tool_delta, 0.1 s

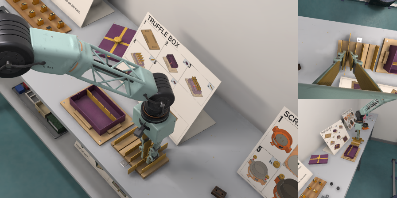R 116 1448 954, 0 100 0, -66 0 75, 14. Camera 1491, 6 77 64, 100 -8 0

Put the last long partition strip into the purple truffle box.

R500500500500500500486
